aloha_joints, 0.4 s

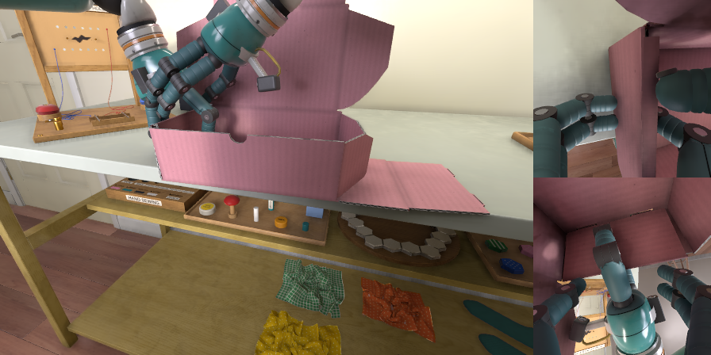R joints 104 19 -63 72 -90 51 76, 519 254 879, 1 74 -67, -99 10 10, 82, tips 0 -51 146, 12 48 148, -12 49 147. L joints 71 75 -42 102 -89 75 -52, 531 257 800, 11 -31 -95, -6 -95 30, 8, tips 0 13 129, 12 -13 130, -12 -11 130. Torso joints 380. Base. Head 17 25. Camera 183 27 935, 86 26 -43, 29 -96 0
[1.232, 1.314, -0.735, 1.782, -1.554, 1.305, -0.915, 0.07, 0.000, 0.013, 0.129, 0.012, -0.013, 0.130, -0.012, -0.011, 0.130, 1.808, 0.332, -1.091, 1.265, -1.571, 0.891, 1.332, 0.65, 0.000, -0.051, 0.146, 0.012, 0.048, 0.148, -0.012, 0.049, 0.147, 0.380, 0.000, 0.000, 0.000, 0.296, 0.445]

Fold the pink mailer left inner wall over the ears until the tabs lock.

[1.231, 1.314, -0.735, 1.781, -1.553, 1.304, -0.917, 0.00, 0.000, 0.007, 0.126, 0.012, -0.009, 0.129, -0.012, -0.007, 0.128, 1.814, 0.332, -1.088, 1.262, -1.567, 0.896, 1.332, 0.66, 0.000, -0.051, 0.146, 0.012, 0.050, 0.147, -0.012, 0.050, 0.147, 0.380, 0.000, 0.000, 0.000, 0.294, 0.445]
